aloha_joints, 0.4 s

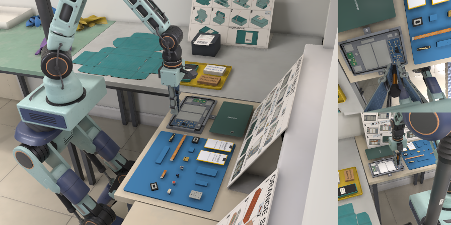R joints -37 23 -24 120 15 41 1, 415 120 847, -3 1 -100, 3 -100 -1, 12. Torso joints 283. Base. Camera 889 -959 1642, -35 75 -57, 93 37 -8
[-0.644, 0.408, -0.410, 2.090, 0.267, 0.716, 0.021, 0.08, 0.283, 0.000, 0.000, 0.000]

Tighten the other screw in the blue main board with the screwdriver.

[-0.561, 0.399, -0.290, 2.082, 0.166, 0.711, -0.567, 0.04, 0.283, 0.000, 0.000, 0.000]
